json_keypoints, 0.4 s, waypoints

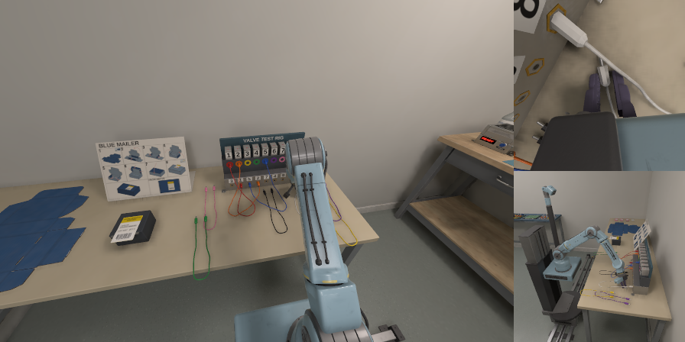R 671 -171 16, 33 -28 -90, -65 -76 0, 18. Base. Camera 26 169 672, 78 -14 -61, -17 -99 0
{"arm": {"points": [631.6, -136.7, 124.1, 683.5, -156.3, 16.0, 659.0, -184.8, 16.0]}, "base": [0.0, 0.0, 0.000]}

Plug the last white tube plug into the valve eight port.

{"arm": {"points": [631.7, -137.0, 121.7, 680.7, -160.0, 13.7, 662.1, -181.7, 13.6]}, "base": [0.1, 0.0, 0.000]}
